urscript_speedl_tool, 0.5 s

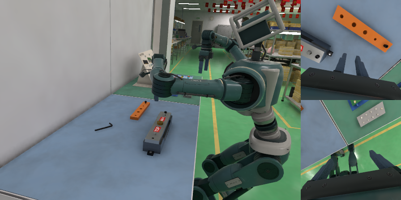R 344 231 1288, 0 100 0, 50 0 87, 110. L 51 361 1079, 0 100 -1, -7 1 100, 28. Base. Camera 458, 2 33 94, 100 -5 0

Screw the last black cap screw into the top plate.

speedl(in_tool([0.000, 0.000, 0.000, 0.00, 0.00, 0.00]), a=5) # right
rq_move(0) # right
speedl(in_tool([0.065, 0.208, 0.008, 0.01, 0.01, -1.30]), a=5) # left
rq_move(184) # left
set_base([0.000, 0.000, 0.000])
